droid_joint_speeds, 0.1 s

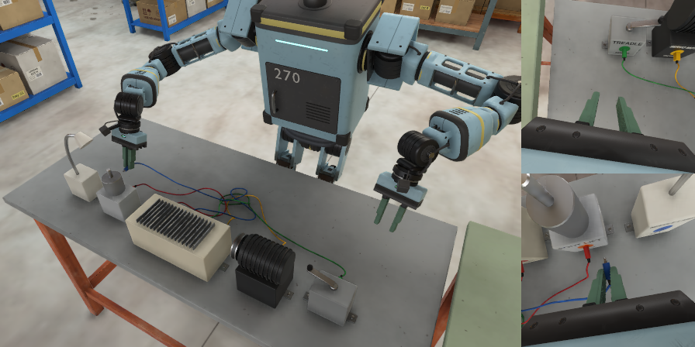R joints 49 61 -44 95 60 -73 25, 503 -435 105, 33 0 -94, 0 -100 0, 10. L joints 72 84 -73 122 68 -61 32, 415 397 174, 41 -7 -91, -18 -98 -1, 32. Torso joints 509. Base. Camera 1132 443 911, -65 -38 -66, -49 87 -1

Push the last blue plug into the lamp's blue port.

[0.00, 0.00, 0.00, 0.00, 0.00, 0.00, 0.00, 1.00, 0.00, 0.00, 0.00, 0.00, 0.00, 0.00, 0.00, 0.71, 0.000, 0.000, -0.104, -0.02]
